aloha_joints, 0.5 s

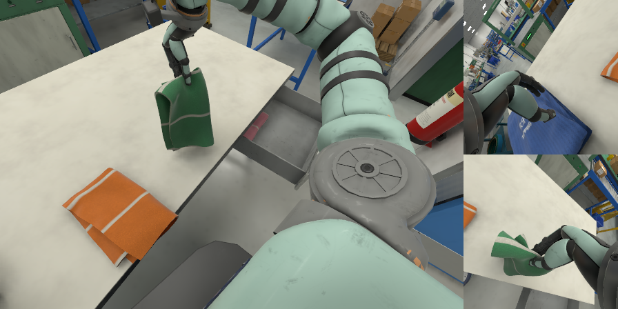R joints 78 77 -42 116 129 -121 100, 463 -250 1038, -34 2 -94, 94 -4 -34, 4, tips 12 25 106, 21 41 105, 7 43 107. L joints 51 74 -18 139 105 -119 105, 431 239 1002, 0 0 -100, -100 0 0, 40, tips 13 -13 104, 18 -65 105, 3 -66 105. Torso joints 199. Base. Head -43 49. Camera 142 -53 1306, 34 -45 -83, -67 -73 12
[0.893, 1.296, -0.318, 2.429, 1.827, -2.070, 1.834, 0.50, 0.013, -0.013, 0.104, 0.018, -0.065, 0.105, 0.003, -0.066, 0.105, 1.365, 1.350, -0.733, 2.017, 2.249, -2.107, 1.738, 0.06, 0.012, 0.025, 0.106, 0.021, 0.041, 0.105, 0.007, 0.043, 0.107, 0.199, 0.000, 0.000, 0.000, -0.751, 0.851]

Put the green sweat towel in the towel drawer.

[0.893, 1.296, -0.317, 2.429, 1.827, -2.070, 1.834, 0.50, 0.013, -0.013, 0.105, 0.018, -0.066, 0.106, 0.003, -0.066, 0.105, 1.362, 1.466, -0.754, 2.107, 2.289, -2.078, 1.876, 0.00, 0.015, 0.051, 0.096, 0.016, 0.029, 0.099, 0.004, 0.033, 0.102, 0.199, 0.000, 0.000, 0.000, -0.749, 0.851]
